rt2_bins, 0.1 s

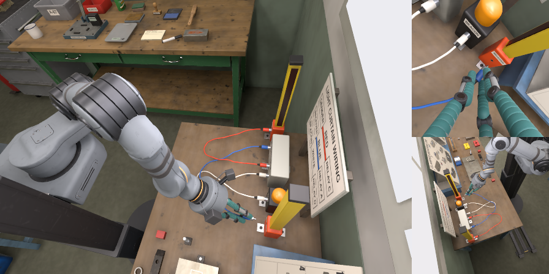R 45 -545 89, -2 -61 -79, -2 -79 61, 17. Base. Camera -110 -546 794, 51 22 -83, 20 -97 -13

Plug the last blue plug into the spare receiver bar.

0 125 124 122 128 128 128 237 128 128 128
